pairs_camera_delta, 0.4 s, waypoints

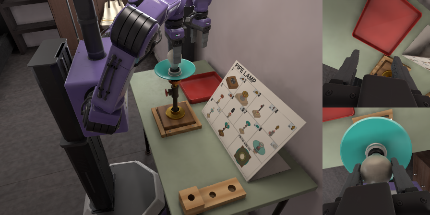R 53 -202 913, 5 76 65, 26 62 -74, 56. L 187 -323 1142, 5 76 65, 58 50 -64, 65. Base. Camera 1545, -5 -76 -65

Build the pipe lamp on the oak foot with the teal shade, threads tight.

R: position x=+0 y=+1 z=+0 rotation rx=+2.6 ry=+39.6 rz=+33.8 grip=-6 | L: position x=+0 y=+0 z=+0 | base forward=+0 left=+0 turn_left=+0.0
